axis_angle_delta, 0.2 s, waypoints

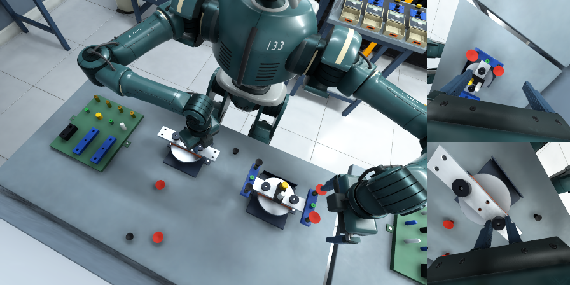R 341 -37 100, -2 1 -100, -88 47 2, 28. L 407 346 216, -1 1 -100, 94 33 -1, 110. Base. Camera 629 108 757, -44 -15 -89, -43 90 6

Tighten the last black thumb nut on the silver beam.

right position: 0.1 0.0 0.0; rotation: -0.02 0.01 -1.00 25.0; gripper: 1.5
left position: 0.0 0.0 0.0
